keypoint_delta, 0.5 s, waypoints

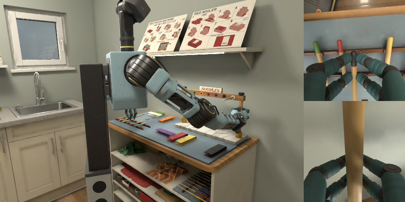R 508 308 1132, 47 0 88, -88 0 47, 5, tips 19 -10 131, 19 11 131, -19 10 131, -19 -10 131. L -163 418 1452, 6 100 0, -60 4 80, 3, tips 19 9 130, 19 -11 130, -19 -10 131, -19 10 130. Base. Camera 1368, 0 20 98, 100 2 0

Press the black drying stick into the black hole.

R500500500497500502505500498t500501500i500500500m500500500r500500500 L628422442601477466578470467t500484492i500526485m500527484r500476486 B500500500
